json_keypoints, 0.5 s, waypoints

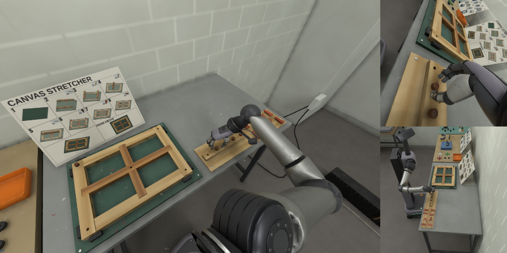R 296 -397 44, 0 0 -100, 64 77 0, 30, tips 12 18 104, 20 60 105, 5 61 105, -8 34 55. Base. Head -43 48. Camera 107 -57 588, 49 -46 -74, -68 -73 0
{"arm": {"points": [296.5, -397.0, 164.4, 280.2, -416.7, 44.5, 312.4, -378.2, 44.3], "thumb": [12.4, 17.6, 104.4], "index": [19.8, 60.1, 105.3], "middle": [5.1, 60.7, 105.4], "ring": [-8.4, 33.9, 55.1]}, "base": [0.0, 0.0, 0.000], "head": [-0.754, 0.838]}

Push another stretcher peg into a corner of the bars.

{"arm": {"points": [296.4, -396.9, 154.4, 280.8, -415.9, 34.5, 311.8, -378.9, 34.3], "thumb": [12.4, 19.7, 104.4], "index": [19.8, 57.6, 105.3], "middle": [5.1, 58.1, 105.4]}, "base": [0.1, -0.1, 0.000]}
